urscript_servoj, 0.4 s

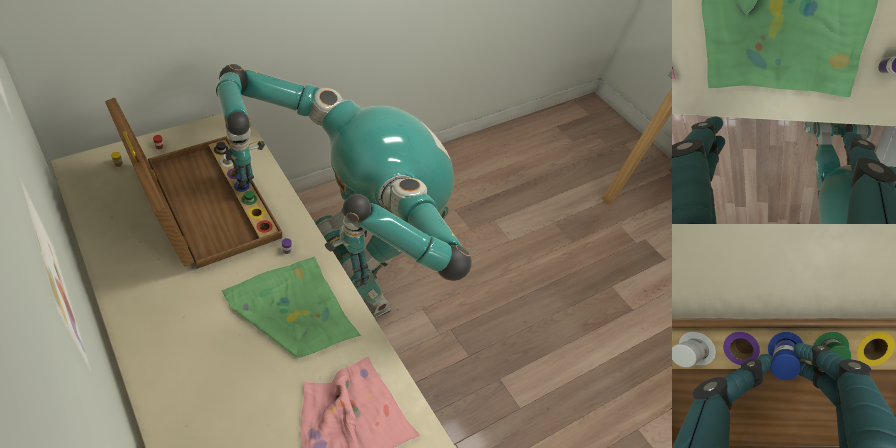R joints 128 68 -64 113 107 -101 -16, 468 -137 67, 0 -1 -100, -5 100 -1, 22, tips 0 -20 145, 12 19 146, -12 20 146. L joints -54 105 124 121 -59 110 -41, 343 352 142, 0 0 -100, 0 -100 0, 126, tips 0 75 145, 12 -74 147, -12 -74 147. Torso joints 241. Base. Camera 940 1166 1554, -35 -52 -78, -88 47 8
servoj([2.2299, 1.1853, -1.1256, 1.9751, 1.8696, -1.7683, -0.2732]) # right
rq_move(210) # right
set_thumb([0.000, -0.020, 0.145]) # right
set_index([0.012, 0.019, 0.146]) # right
set_middle([-0.012, 0.020, 0.146]) # right
servoj([-0.9392, 1.8380, 2.1718, 2.1069, -1.0339, 1.9184, -0.7177]) # left
rq_move(0) # left
set_thumb([0.000, 0.075, 0.145]) # left
set_index([0.012, -0.074, 0.147]) # left
set_middle([-0.012, -0.074, 0.147]) # left
set_torso([0.241])
set_base([0.000, 0.000, 0.0000])

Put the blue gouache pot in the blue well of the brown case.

servoj([2.2049, 1.1898, -1.1477, 1.9993, 1.8404, -1.7326, -0.2698]) # right
rq_move(241) # right
set_thumb([0.000, -0.012, 0.142]) # right
set_index([0.012, 0.012, 0.144]) # right
set_middle([-0.012, 0.013, 0.144]) # right
servoj([-0.9375, 1.8385, 2.1742, 2.1055, -1.0325, 1.9217, -0.7169]) # left
set_torso([0.240])
